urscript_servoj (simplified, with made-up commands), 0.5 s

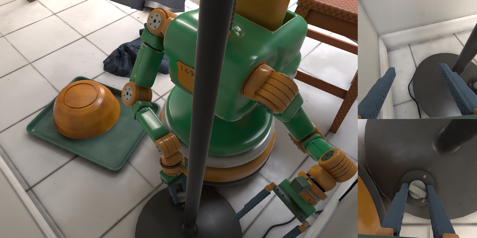R joints 37 1 -78 87 38 -79 172, 268 91 53, 3 26 -97, 100 -8 1, 31. L joints -31 19 72 138 84 -88 152, 283 323 265, 79 -19 -59, -22 -98 2, 80. Torso joints 90. Camera 526 332 898, -44 -43 -79, -71 70 1
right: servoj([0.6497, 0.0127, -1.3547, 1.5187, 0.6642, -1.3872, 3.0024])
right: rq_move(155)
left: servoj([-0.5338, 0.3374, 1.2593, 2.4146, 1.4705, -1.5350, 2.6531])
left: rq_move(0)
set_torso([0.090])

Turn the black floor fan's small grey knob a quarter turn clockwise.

right: servoj([0.5659, 0.0006, -1.2803, 1.5395, 0.5706, -1.4371, 3.0132])
right: rq_move(255)
left: servoj([-0.5335, 0.3386, 1.2585, 2.4144, 1.4695, -1.5349, 2.6544])
